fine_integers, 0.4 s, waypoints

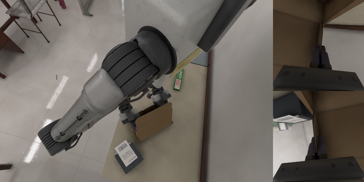R 97 -249 162, 87 -21 -44, 24 97 0, 3. L 134 -39 160, 89 -12 -44, 11 99 -5, 3. Base. Camera 176 -351 923, -28 30 -91, 66 75 4
9702,-24915,16194,2437,20116,-1524,305,13437,-3850,15998,820,20278,-1225,306,0,0,0

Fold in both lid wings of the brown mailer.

6900,-24454,11505,2105,18748,-1067,0,10638,-3075,11551,1140,18824,-1301,0,-2,9,2
